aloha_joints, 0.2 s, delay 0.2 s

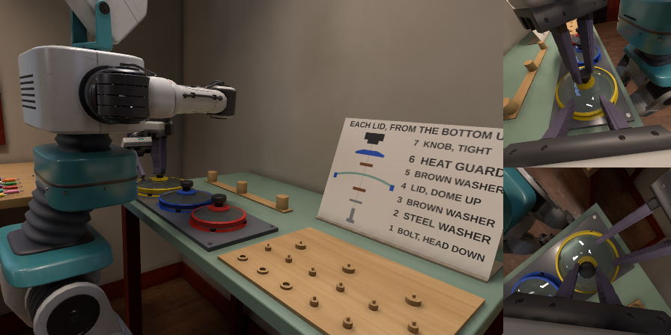R joints 89 -14 -86 85 90 -94 -32, 317 152 74, -1 0 -100, 76 65 -1, 38. L joints 56 88 -76 117 133 -59 -87, 322 223 45, -5 -77 -64, -100 6 0, 60. Torso joints 358. Base. Camera -190 -850 308, 67 71 -19, 73 -68 4
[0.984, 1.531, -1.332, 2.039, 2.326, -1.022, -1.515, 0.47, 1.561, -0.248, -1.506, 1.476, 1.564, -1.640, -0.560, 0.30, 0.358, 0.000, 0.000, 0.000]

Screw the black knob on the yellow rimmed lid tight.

[0.982, 1.530, -1.334, 2.040, 2.313, -1.020, -1.510, 0.47, 1.556, -0.241, -1.499, 1.485, 1.556, -1.642, 0.312, 0.22, 0.358, 0.000, 0.000, 0.000]
